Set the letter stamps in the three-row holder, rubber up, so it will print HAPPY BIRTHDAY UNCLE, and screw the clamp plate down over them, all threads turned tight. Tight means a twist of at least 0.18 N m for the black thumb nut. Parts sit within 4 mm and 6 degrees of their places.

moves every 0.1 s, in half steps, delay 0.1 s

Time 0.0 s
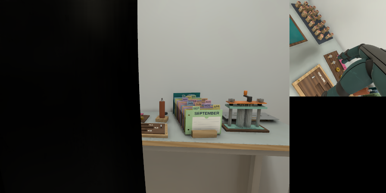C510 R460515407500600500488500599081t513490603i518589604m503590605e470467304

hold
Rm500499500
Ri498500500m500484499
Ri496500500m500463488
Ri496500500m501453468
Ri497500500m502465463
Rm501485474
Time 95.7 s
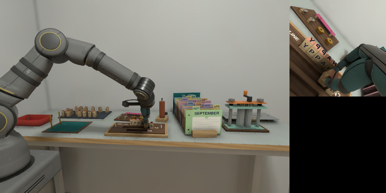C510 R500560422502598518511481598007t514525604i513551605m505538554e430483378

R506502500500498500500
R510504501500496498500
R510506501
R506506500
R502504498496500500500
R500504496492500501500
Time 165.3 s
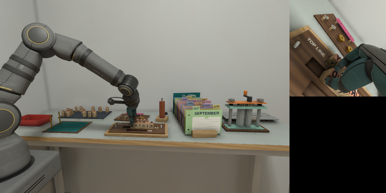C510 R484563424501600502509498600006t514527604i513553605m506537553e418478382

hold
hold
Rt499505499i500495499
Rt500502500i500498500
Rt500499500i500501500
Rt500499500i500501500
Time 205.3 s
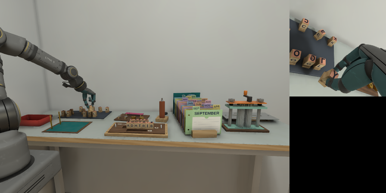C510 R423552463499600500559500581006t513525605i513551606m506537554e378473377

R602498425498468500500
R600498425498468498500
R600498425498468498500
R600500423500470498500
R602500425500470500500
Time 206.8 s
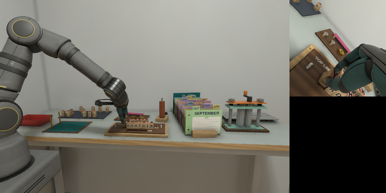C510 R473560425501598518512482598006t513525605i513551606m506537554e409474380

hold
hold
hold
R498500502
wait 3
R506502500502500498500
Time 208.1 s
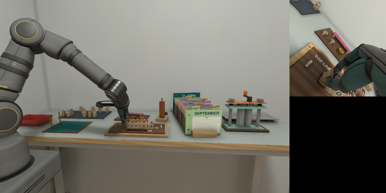C510 R474561425502598519512481597006t513525605i513551606m506537554e410475381

R502504502484500501500
R502506506478500502500
R501508510478500502500
R501508510480500503500
R501506508
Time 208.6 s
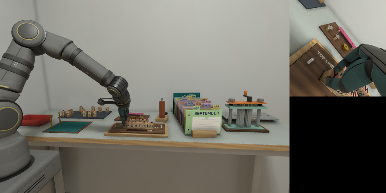C510 R475563425500600506512494599006t513526605i513551606m506537554e410475383

R502502504494500500500
hold
hold
Rt500507499i501492498
Rt500502499i500497499
R500500500500500502500t500499500i500501500
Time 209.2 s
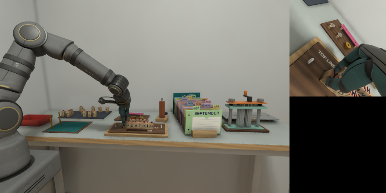C510 R475563426500600502512498599007t513525605i513551606m506537554e409476385

hold
Rt500499500i500502500
Rt500498500i500502500
Rt500496499i499506499m500500501
Rt500497499i500504499m500499504
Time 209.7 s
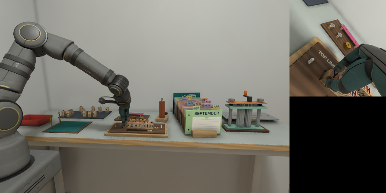C510 R475563426500600502512498599010t513523605i513554606m506537554e409476385

Rt501500500i500502500
Rt500501500i500499500m499500505
Rm499500503
R500500500
R500500498m500500502
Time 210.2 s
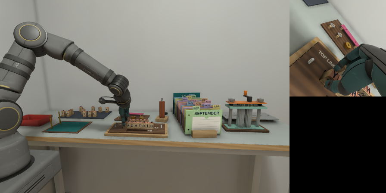C510 R475563426500600502512498599012t513522604i513557606m505536559e409476385

R500498498
R500492500m500500502
R494470504500502500500m500500502
R483448513500506500500
R454448533500514502500
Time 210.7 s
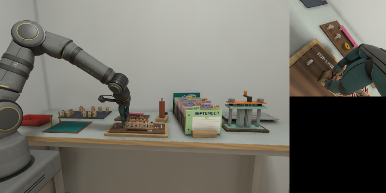C510 R474560426500600502513498599012t513522604i513557606m505536562e409476384

R426464553500522502500
R405482565500530504500
R399492569502536504500
R401498567502538506500
R405500565502540506500
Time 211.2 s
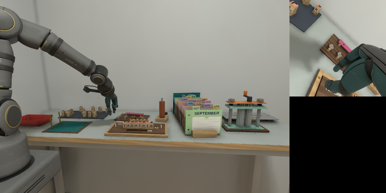C510 R456554438498600502533499594012t513522604i513557606m505536562e399469370

R409500564502540506500
R413500562504540504500e468500506
R416498560506540504500e438506528
R409498564506544504500
R399496569506548504500
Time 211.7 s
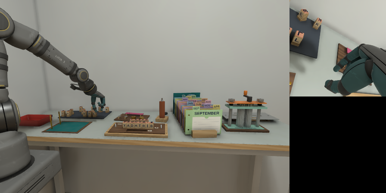C510 R435554452495600505561499579012t513522604i513557606m505536562e392468368

R395498573506550504500
R393500573506552504500
R393502571506550506500
R393502571506548504500
R395502571506546504500
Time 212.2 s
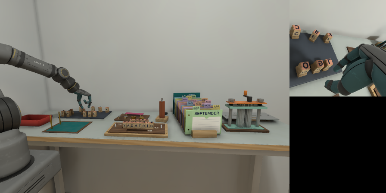C510 R411553469495599511587499548012t513522604i513557606m505536562e361482380

R397502571506542504500
R397502571504538504500
R401504567504534502500
R416514556504526500500
R439522542502518500500
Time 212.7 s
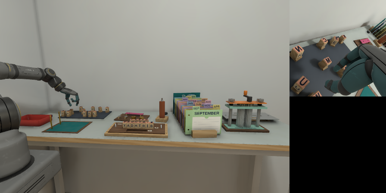C510 R387554485497599516598500518012t513522604i513557606m505536562e349501392

R466518524502510502500
hold
hold
hold
hold
hold
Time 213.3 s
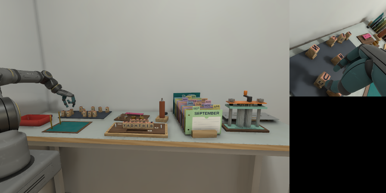C510 R380557489498598517599500512012t513522604i513557606m505536562e349508397

R504496500
hold
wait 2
R502508504t500499500i500501500
R502516506
R501524508
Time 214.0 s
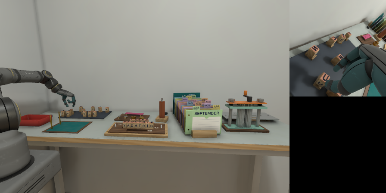C510 R381557489498598517599500512012t513522604i513557606m505536562e349508397

R502526504
R502526502
R502522500
R502514500
hold
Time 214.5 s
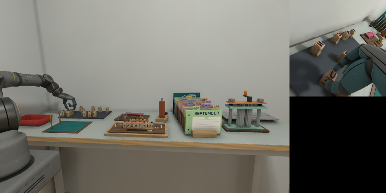C510 R380563490498599517599500512013t513521604i513558606m505536562e349510398

hold
hold
Rt500502500i500496500
Rt500505500i500494500
Ri500494500
Rt500504500i501493500
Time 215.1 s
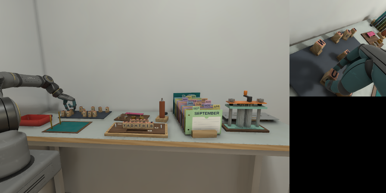C510 R380564490498598517599500512010t513523604i513555606m505536562e349511398

Rt501500500i500497499
Rt501504499i501494498m500500499
Rt500508498i501492497m500500497
Rt500508498i501494498
Rt500509498i501493498m500500497
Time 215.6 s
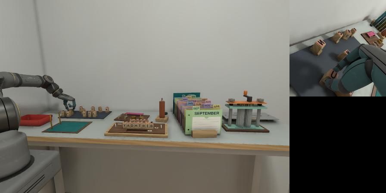C510 R380564490498598517599500512007t513524605i513551605m505536561e349511398

Rm500500497
Rt501508498
Rm500500497
R502494500
R504472500
R510446495500498500500m500500498
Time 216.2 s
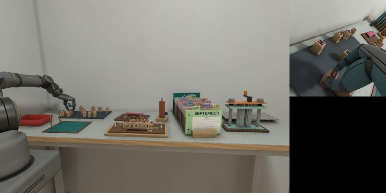C510 R380563490498598517599500512006t513525604i513551605m505537556e349511398

R538438479500492500500
R567446457500486500500
R590468440500480500500e498436448
R601486433500476500500
R605496431500472500500
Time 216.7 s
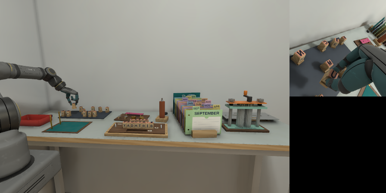C510 R390552484496598517598500520006t513525604i513551605m505537554e350500392

R607500431500470500500
R607500431498468498500
R605500431498466498500
R605500431498464500500
R605500431500462500500
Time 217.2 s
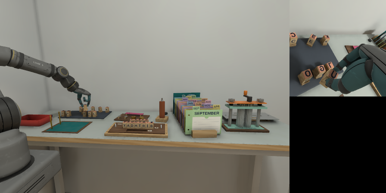C510 R414552468493598516590500544006t513525604i513551605m505537554e360482381

R607500431500462500500
R605502431500462500500
R601502435498462500500
R595500437498464500500
R595496439500464498500
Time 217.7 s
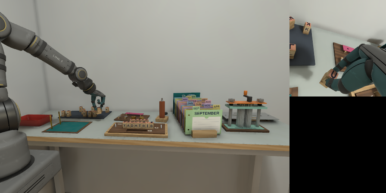C510 R438553452487598512572501569006t513525604i513551605m505537554e390468369

R595498439500464498500
R599498439500462500500
R603498437500462500500
R607500435502462500500
R607500433502464498500
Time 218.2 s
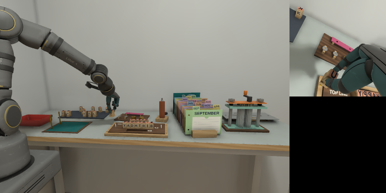C510 R460552438484598508550501587006t513525604i513551605m505537554e399469372

R605500431500466498500
R605500431500468500500
R603504431504470498500
R603510429512472497500
R585524438522478496500e596558501
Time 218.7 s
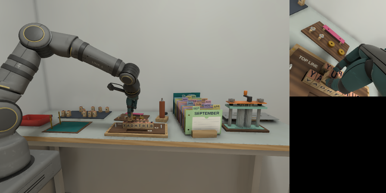C510 R484552422483598505524499597006t513525604i513551605m505537554e417479385

R557544456528484496500
R530546476524490496500
R513528489514496497500
hold
hold
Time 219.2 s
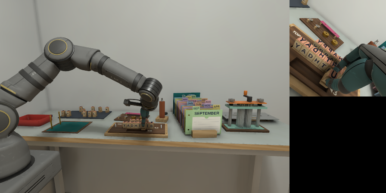C510 R497560413485597520511482598006t513525604i513551605m505537554e433489384

hold
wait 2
R498500502
hold
R498500502
hold
